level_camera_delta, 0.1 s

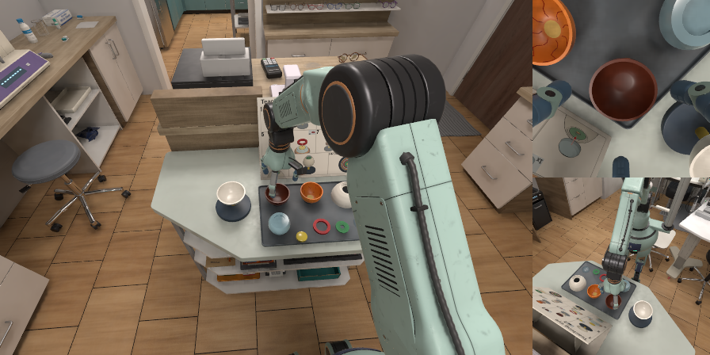R 39 609 510, 1 100 -1, -98 1 -22, 98, tips 0 -57 147, 49 28 147, -50 28 147. Base. Camera 717, 0 76 65, 100 0 0

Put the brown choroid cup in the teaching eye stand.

R500499500501500500501t500500499i501500500m499500500
